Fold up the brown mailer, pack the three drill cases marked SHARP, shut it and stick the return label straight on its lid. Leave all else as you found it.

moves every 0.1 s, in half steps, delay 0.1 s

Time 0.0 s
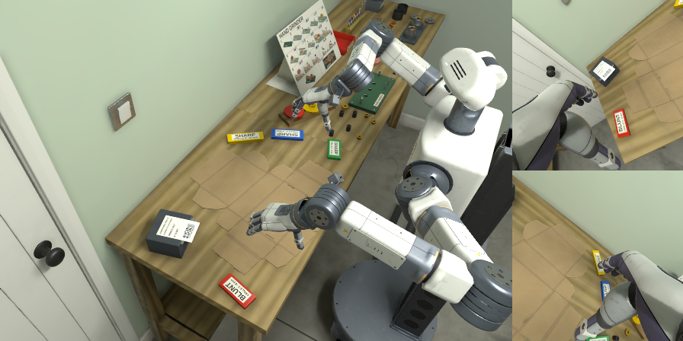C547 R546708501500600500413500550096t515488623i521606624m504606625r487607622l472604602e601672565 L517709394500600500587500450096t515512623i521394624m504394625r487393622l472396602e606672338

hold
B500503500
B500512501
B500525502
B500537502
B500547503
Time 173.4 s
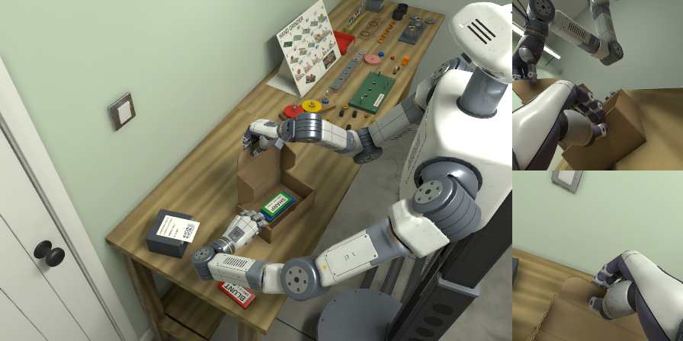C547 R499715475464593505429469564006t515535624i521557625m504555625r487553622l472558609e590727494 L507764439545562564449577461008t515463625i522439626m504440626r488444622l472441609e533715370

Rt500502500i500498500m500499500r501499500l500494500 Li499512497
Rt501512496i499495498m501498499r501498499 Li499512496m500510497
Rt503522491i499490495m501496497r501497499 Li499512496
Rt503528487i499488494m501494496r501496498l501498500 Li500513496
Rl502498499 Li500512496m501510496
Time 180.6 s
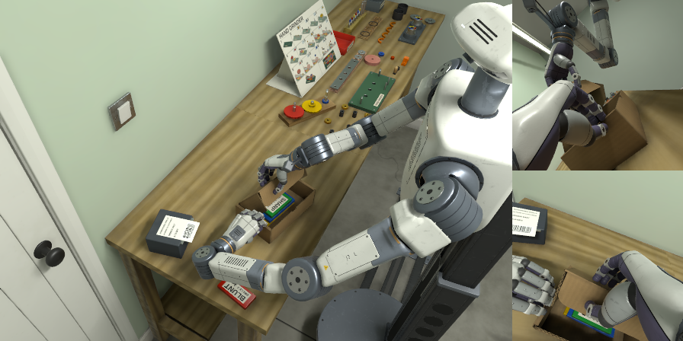C547 R515742460483597484426498567035t516525623i521573624m504577624r488579621l472581610e595725508 L508764439545562564449577461004t515463625i520444625m503444625r488444622l472441609e533716369

R500522494t499498501i500499501m500497501l500501500 Lm502510496
hold
Rt500501500i500501501m500499501 Li500513495
Rt500502500i500502500l500501500
R497516497507502501500t500501500i500501500e496498499 Lm501510495
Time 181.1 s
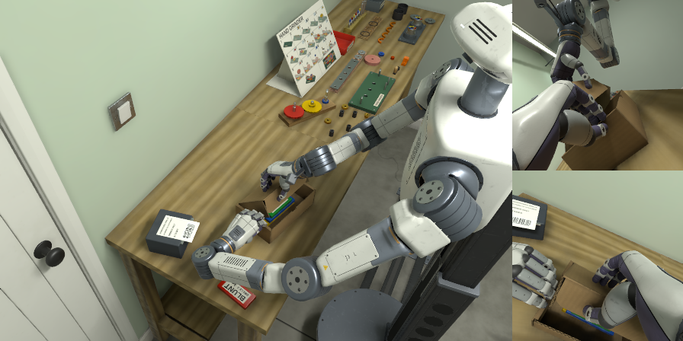C547 R517745458482598490426494567041t515518624i521573625m504576625r488579621l472582610e595726507 L508764440545562564449577461004t515463625i521444625m504444626r488444622l472441609e533716369

R505534488522502506500t500501500i500499500l500499500
R508546485532504507500t500499500i500501500m500502500r500503500l500502500
R505548486533504505500t500498500i500504500m500505500r500505500l501501500
R501542490527504503500t500501500i500502500m500503500r500503500l500503500
R497536495523504499500t500500499i500503500m500503500r500503500l500504500
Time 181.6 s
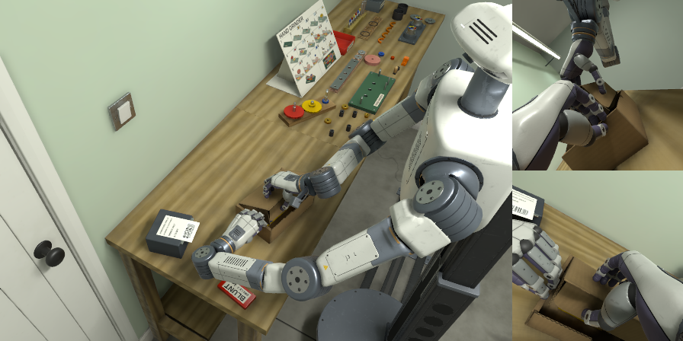C547 R519752456478597510428477566050t515512624i521576625m504579625r488582621l473584610e594727503 L508764440545562564449577461003t515463625i522445625m504444625r488444622l472441609e533715369

R497530497514504496500t500497500i500509500m500505500r500505500l499506499 L495510493493500502500t500510500i499501496m501500496r500492499l500491500
R496526499t500497500i500511500m500505500r500503500l500502500 L483482483490500505500i499499496m501498496
R501520496497500492500t500495500i500513500m500508500r500504500l501501500 L461454463490500505500t500510500i499497497m500494497r500491500l500491500
R510506485488500484500i500507500m500507500l501500500 L434434444490498502500t500506500i499490501m499488502r500492501l501493500
R516502482482500481500t500498500i500502500m500506500r500503500l500503499 L434444444490486499500i500488504m499489504e478464456
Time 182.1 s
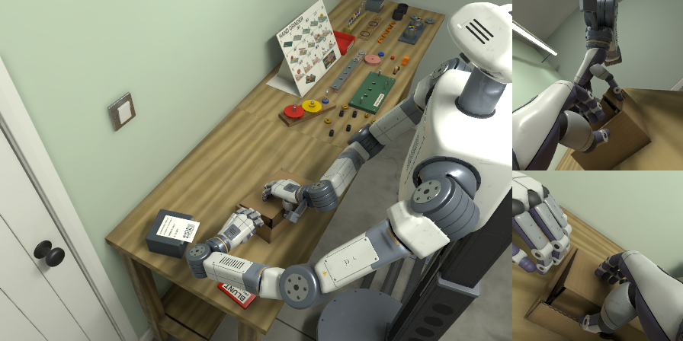C547 R519758455481597517429474565068t515504624i521588625m504587625r488586621l472589609e594728499 L504760436543566561448574458014t515472625i521444622m505442621r488436621l472433609e532714364

R511504488482500481500t500500501 L455470463494468498500i500491503
R507506495483500483500t500501500i500497500m500498500 L476490482500450497500
R503506497483500483500m500496500e496498502 L487498491503440497500i500498500m500499500
R504508496485498481500t500504500m500499500r500502500 L491498495503436497500m500499500
R503510497485500481500t500499500i500500501m500495500 L491500498503436497500
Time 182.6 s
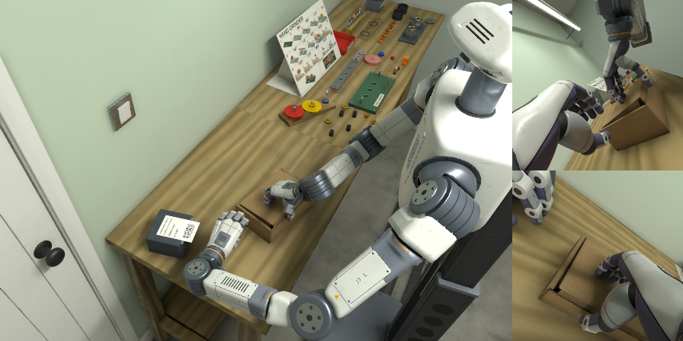C547 R522759452498600502426497567073t515504624i521590625m504594625r488589621l473591609e594729497 L492752428521568570468573439029t515475625i521431625m504431625r488430622l473428609e537713347

R504516498486500485500i500501500 L489500501503436497500e581522433
R503520500m500494501 L489502501504436498500e579520444
R499502504497500497500t500505500i500496500m500494501r500495500l500495500 L490502502504434498500e581522457
R498472511t500505500i500494500l500495500 L489502503504434498500
R502456537496500502500t500505500i500494500m500495500r500495500l499497500 L488502505504436496500
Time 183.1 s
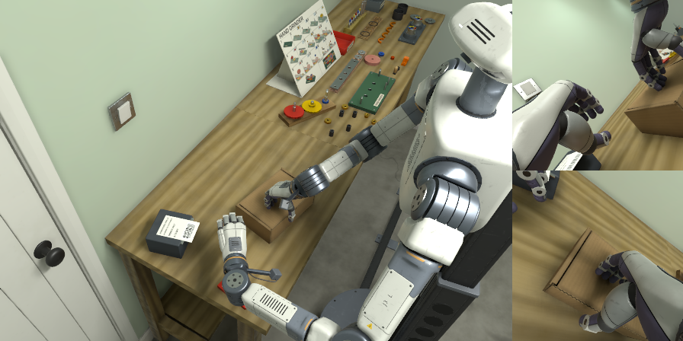C547 R523760452506600495426508567071t515505624i521590625m504590625r488590621l473589609e594729497 L489752428486566573503574433030t515475625i521431625m504431625r488430622l473428609e556719330

R520464574495500509500t500504500i500495500m500495500r500495500l499501499 L489502506503436497500
R538482601494502510500t500504500i500494500m500495500r500495500l499503498e568498592 L489500506503436497500
R545486609494502513500t500504500i500495500m500495500r500495500l499506498e581490599 L489498509503436497500
R543488608492500515500t500504500i500495500m500495500r500495500l499508498e589482598 L488500508503436497500
R542488607492500515500t500504500i500495500m500495500r500495500e598474595 L486502506501434499500
